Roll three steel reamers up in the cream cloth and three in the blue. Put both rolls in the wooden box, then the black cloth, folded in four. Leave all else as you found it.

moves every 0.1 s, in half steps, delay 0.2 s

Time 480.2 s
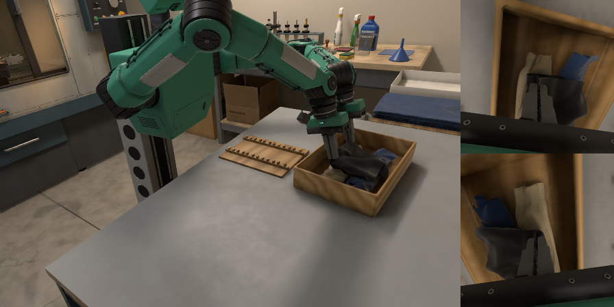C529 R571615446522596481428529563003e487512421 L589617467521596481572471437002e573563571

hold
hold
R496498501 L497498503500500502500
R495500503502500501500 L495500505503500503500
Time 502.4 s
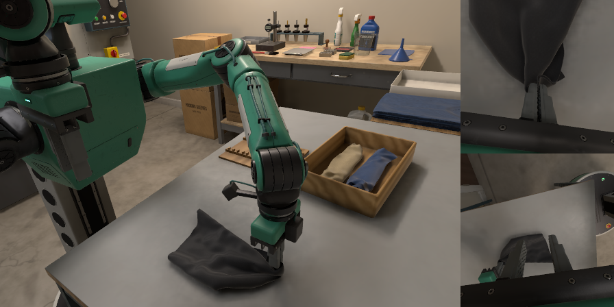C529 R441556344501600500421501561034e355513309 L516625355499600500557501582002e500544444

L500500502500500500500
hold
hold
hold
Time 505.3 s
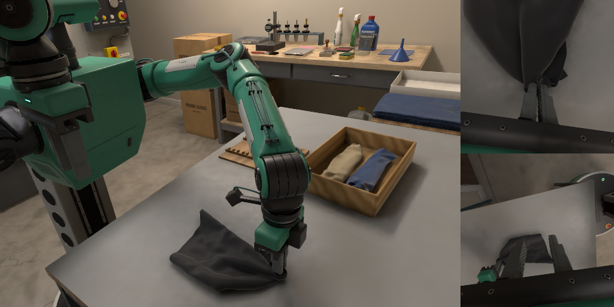C529 R442556344501600500419501559034e355513309 L517626355499600500557500582012e500545443

R502502508498474500500 L500502502
R502504508498468500500 L499502504500500500519
R502506508500466500500 L499498504
R502506508500464500500 L499490502500500500505
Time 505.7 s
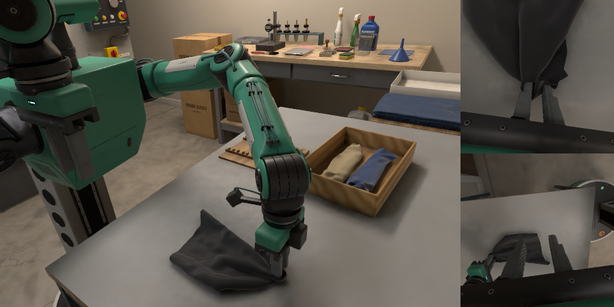C529 R442557345501600499411501546034e357514308 L517627355499600500557500582030e500545443

R500506508500464500500 L499482502
R500506510500464500500 L499474502
R502506510500464500500e507504496 L499464504
R502506508500464500500 L499454504
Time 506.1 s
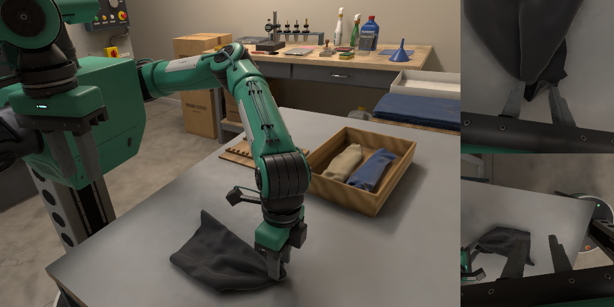C529 R442559346501600500402501520034e358516307 L517625355499600500557500582036e500544443

R502506508500464500500 L499452502
R502506508500464500500 L499452502498500500503
R502506508500464500500 L499454506e495476503
R502506510500464500500 L500456510
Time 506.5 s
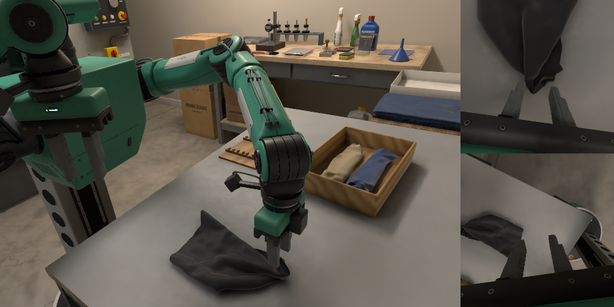C529 R443561347501600500400501493034e360518306 L517616355499600500557500582036e499539445

R500506510500464498500 L498460517
R502506508500464498500 L498468525
R502506510500464500500 L496474534
R505506511498462500500e512500499 L497480540
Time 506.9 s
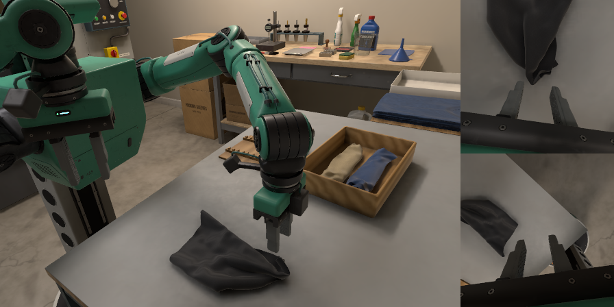C529 R443562349501600500406501466034e361520305 L517607357499600499557501582039e500533449

R505508513498464500500 L496484544
R506508515500464500500 L495486547
R506508515500464500500 L495488547
R506508515500464500500 L497488546e508476535
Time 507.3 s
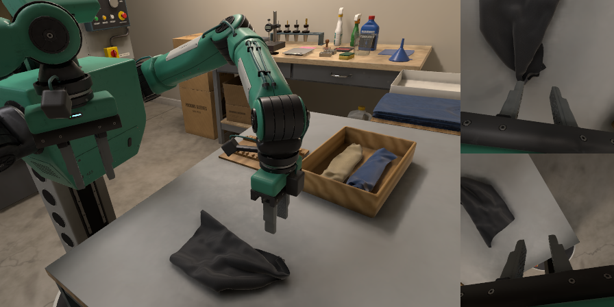C529 R445564350501600500419500442034e364520305 L517604365499600499557501582039e503528458

R508508517500464500500 L497488546e508478535
R508508517500464500500 L495486547
R508510517500464500500 L495488547
R508508517500464500500 L497486546500500500497
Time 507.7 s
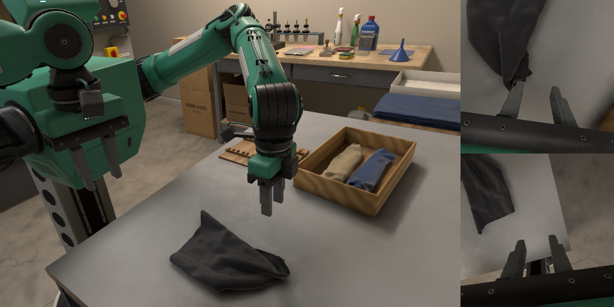C529 R447567354501600500440500420034e368521304 L515601376499600499557501582039e505522467

R506508517500464500500 L497486546
R506508517500464500500e516502500 L497486546
R508508517500464500500e517500502 L495488547
R508510517500464500500 L495490548
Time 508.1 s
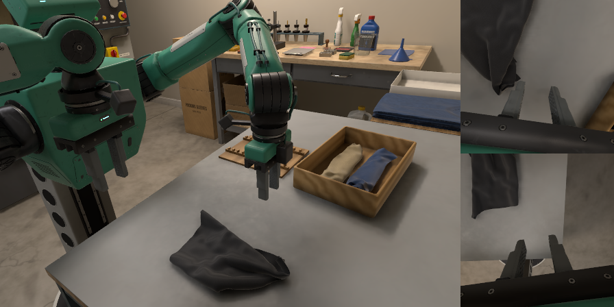C529 R448569356501600500461500408034e371522304 L515599384499600499557501582036e507519476

R508510517500464500500 L495490548e501484537
R508508517500464500500 L493492547e501484537
R506508517500464498500 L491496547
R506510517500464498500 L491498547
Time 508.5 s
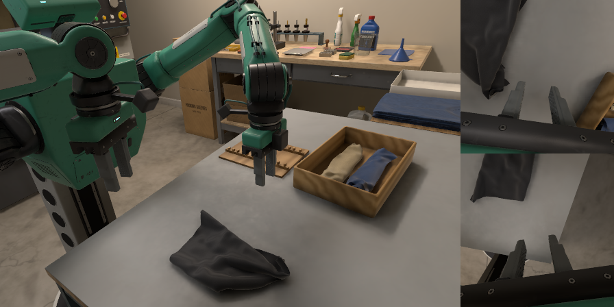C529 R450572360500600500491500400034e375523304 L514597395499600499557501582036e507515486

R508510517498464500500 L489500550
R510510516498464500500 L489500550
R510512518500462500500 L489502550
R509514520500464500500 L489502548e499492537
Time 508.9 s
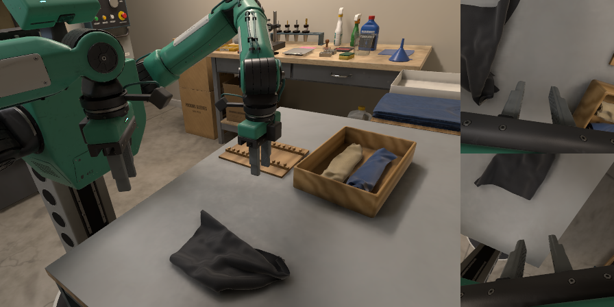C529 R452574363501600499518499402034e380524304 L512597405499600499557501582036e508514495

R509514520500464500500 L489500548
R509514520500464500500 L489500548
R511514520500464500500e526506504 L489502550
R510514518500464500500e524504505 L491502547
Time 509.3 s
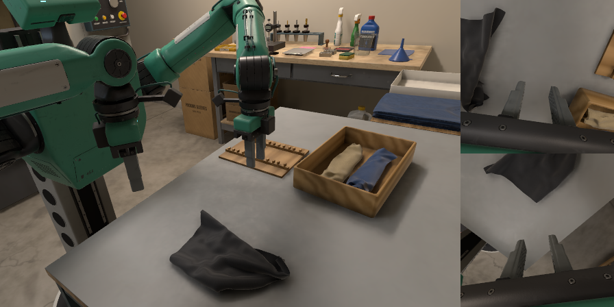C529 R455577367501600500545499411034e385526304 L509597416499600499557501582036e508512505

R510514518500464500500 L489500548
R509514520500464500500 L487500548
R509514520500464500500 L489502548
R511514520500464500500 L489502548502500500497
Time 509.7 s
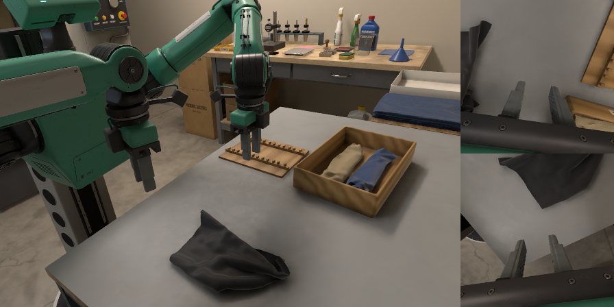C529 R457580370501600500564499423034e390527305 L508598424499600499557501582036e507512515

R510516518500464500500 L489500548
R509516519500464500500 L490500545
R509514519500464500500e524506507 L491500539
R511514520500464500500 L493500530
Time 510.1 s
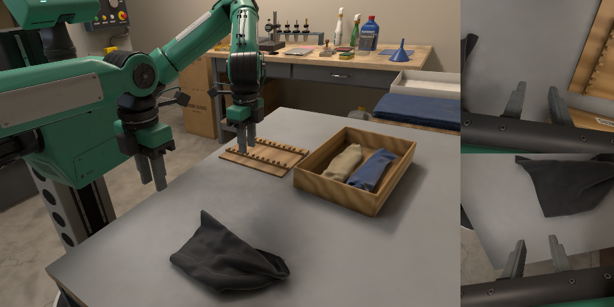C529 R459584374501600500583499444034e396530306 L505598434499600500557501582033e506513524

R511514520500464500500 L492500520e505518521
R511516520500462500500 L495500514500500500500e508524517
R510518518500462500500 Le506514507
R511518520500464500500
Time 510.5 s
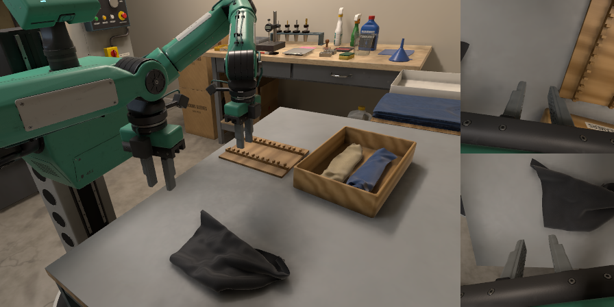C529 R462588379500600500596500472034e401532308 L504599440499600500557501582033e506517530

R511518520500464500500
R513518520500464498500
R513520522500464498500
R513520522500464500503
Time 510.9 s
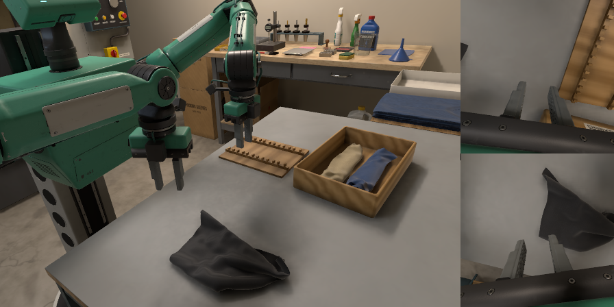C529 R465592383501600500600499500034e407535310 L504599441499600500557501582033e506517530

R513520522500464500500
R513520522500464500500e528512512
R513518520500464500500e526510512
R513520520500462500500e526512512
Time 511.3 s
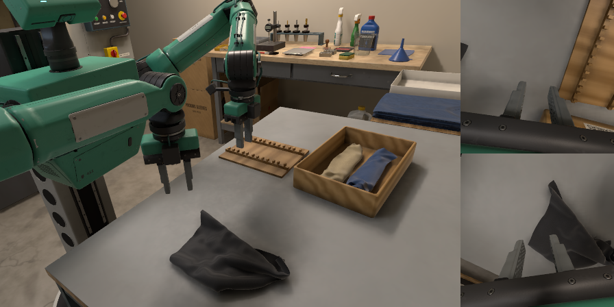C529 R468597387501600500597499523037e414538312 L504599441499600500557501582033e506517530

R511520522500462500500e528518512
R513520520500464500500e528520514
R513520520500464500500
R513520522500464500503
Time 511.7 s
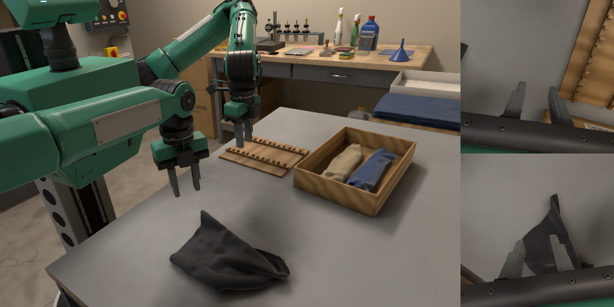C529 R471601392501600500587500549037e419541315 L504599441499600500557501582033e506517530

R513518522500464500500 L498498500
R511518520500466500500
R510516516500470500500
R507512513500476498500
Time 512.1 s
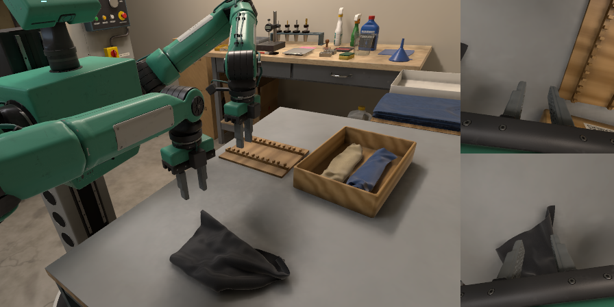C529 R475606396500600500571500571040e425545318 L504599441499600500557501582033e506517530

R504508509500484498500
R501504506500492500500
R500500502500496500500
hold
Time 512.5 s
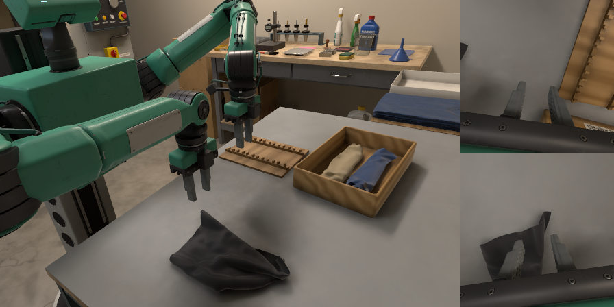C529 R476608399501600499559500581040e427546320 L504599441499600500557501582033e506517530

hold
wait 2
R496498499 L498498499
R495498497 L497498497
hold
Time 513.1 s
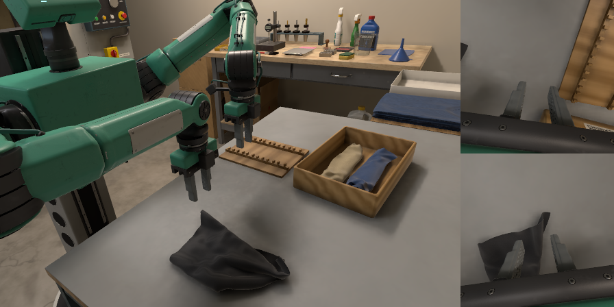C529 R476608399501600499558500582040e427546320 L504599441499600500557501582033e506517530

hold
R498500500
hold
R498502500500502500500
R499508502500506500500
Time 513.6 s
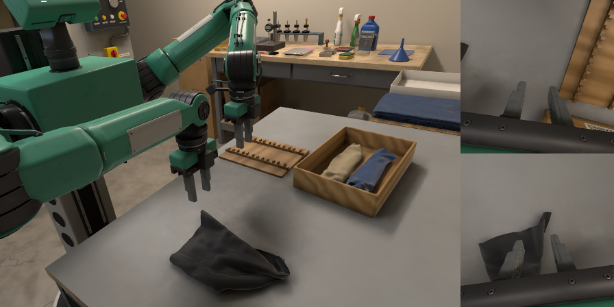C529 R476608398501600499558500582040e427546319 L504599440499600500557501582033e506517530

R499518506500512500500
R500530508500518500500
R500538510500520500497e512516505
R500540510502522500500e512518507
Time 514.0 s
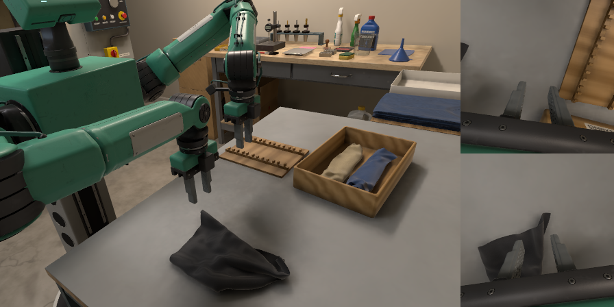C529 R477612400501600499564500577040e428548320 L504599440499600500557501582033e506517530

R500538508501520498500e510518506
R499534506500514498500
R499530504500508500500
R498528500
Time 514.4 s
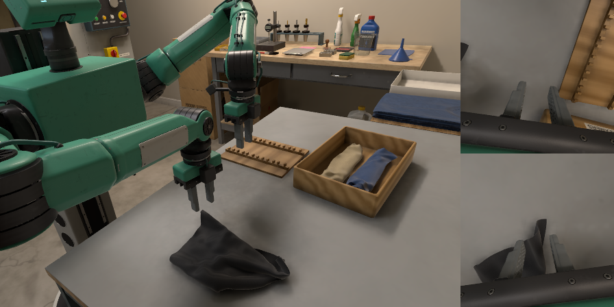C529 R477620401501600500574500567037e431552322 L504599440499600500557501582033e506517530

R498526499
R498524499
R498520500
R498512500
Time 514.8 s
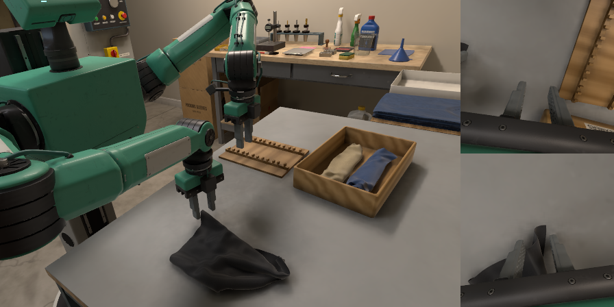C529 R477627402500600500575500566037e431555322 L504599440499600500557501582033e506517530

R498506500
hold
hold
hold
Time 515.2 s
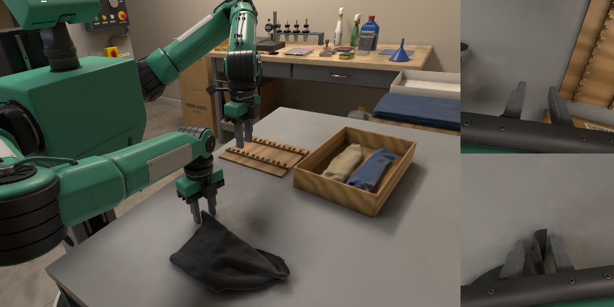C529 R477629402501600500575500566037e432557322 L504599440499600500557501582033e506517530

R498500500
R498502500
R498504499
R498506499
R498506499
